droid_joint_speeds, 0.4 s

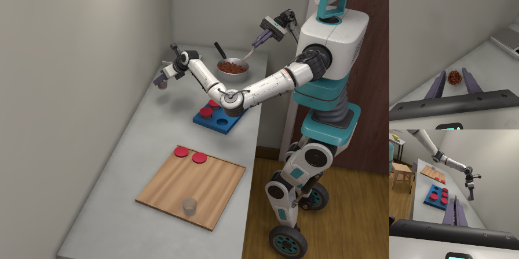R joints 11 10 12 127 -94 95 116, 395 -81 224, 23 94 -24, 91 -12 40, 3. L joints 57 43 -50 84 -131 59 21, 701 277 115, 70 -14 -71, -19 -98 0, 51. Torso joints 360. Base. Camera -229 1549 1091, 39 -67 -63, -86 -51 1

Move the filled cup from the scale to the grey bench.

[0.00, 0.00, 0.00, 0.00, 0.00, 0.00, 0.00, 1.00, 0.00, 0.00, 0.00, 0.00, 0.00, 0.00, 0.00, 0.62, 0.000, 0.000, 0.000, 0.576]
